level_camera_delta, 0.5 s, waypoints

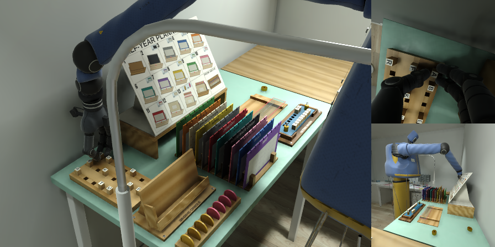R -283 810 1035, 0 100 0, 41 0 91, 11, tips 0 -18 176, 15 16 178, -15 16 178. Base. Camera 856, 0 56 83, 100 0 0

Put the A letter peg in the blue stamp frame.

R504469500500510500489t500505499i500495499m500495499 B500500500
